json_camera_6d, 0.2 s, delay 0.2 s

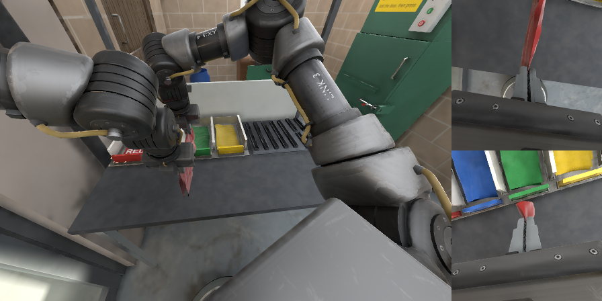R -148 -77 588, -2 46 89, 100 -4 5, 2. L -135 55 447, -2 45 89, 100 -4 5, 2. Base. Head -32 43. Camera 565, 0 -73 -68
{"right": {"position": [-0.148, -0.077, 0.588], "rotation": [-0.061, -0.889, 0.455, 0.998, -0.044, 0.048], "gripper": 0.002}, "left": {"position": [-0.135, 0.055, 0.447], "rotation": [-0.056, -0.893, 0.446, 0.998, -0.040, 0.046], "gripper": 0.002}, "base": [0.000, 0.000, 0.000], "head": [-0.551, 0.749]}

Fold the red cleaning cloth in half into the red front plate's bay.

{"right": {"position": [-0.150, -0.078, 0.592], "rotation": [-0.062, -0.887, 0.458, 0.998, -0.045, 0.048], "gripper": 0.000}, "left": {"position": [-0.137, 0.055, 0.450], "rotation": [-0.057, -0.891, 0.451, 0.998, -0.042, 0.044], "gripper": 0.000}, "base": [0.082, -0.001, -0.020], "head": [-0.549, 0.749]}
